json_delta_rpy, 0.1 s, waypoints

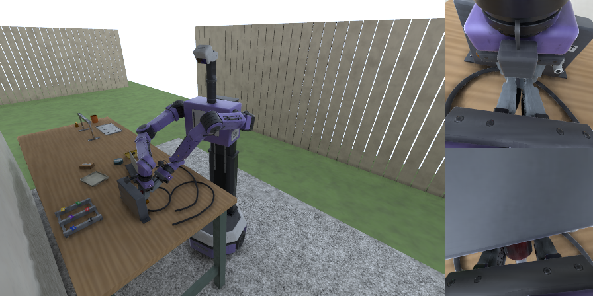R 598 -102 41, 12 -20 -97, -26 -95 17, 42. L 555 -84 70, 84 -24 -50, -27 -96 0, 15. Base. Camera 1177 695 804, -78 -42 -46, -48 88 1

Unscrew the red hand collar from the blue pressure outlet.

{"right": {"position": {"x": 2.0, "y": 6.8, "z": -5.0}, "rotation": {"roll": -1.0, "pitch": 0.3, "yaw": -0.3}, "grip": 0.44}, "left": {"position": {"x": 0.1, "y": 0.2, "z": -2.0}, "rotation": {"roll": -0.1, "pitch": 0.6, "yaw": 0.0}, "grip": 0.00}}
